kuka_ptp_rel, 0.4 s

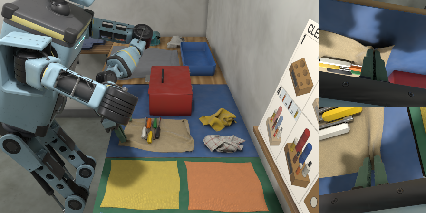R joints 104 31 -123 140 -144 85 -56, 319 -136 27, 38 -3 -93, -7 -100 0, 8. L joints 105 10 -119 128 -139 85 -57, 329 20 29, 42 -4 -90, 9 100 0, 2. Torso joints 434. Base. Camera 473 -1208 769, 0 87 -48, 100 0 0

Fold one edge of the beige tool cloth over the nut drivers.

R: PTP_REL {A1 6.45, A2 3.46, A3 4.54, A4 -2.75, A5 17.44, A6 -7.68, A7 -9.76}
R: GRIP(6.6)
L: PTP_REL {A1 4.03, A2 3.65, A3 6.26, A4 -2.94, A5 15.29, A6 -5.84, A7 -10.25}
L: GRIP(0.0)
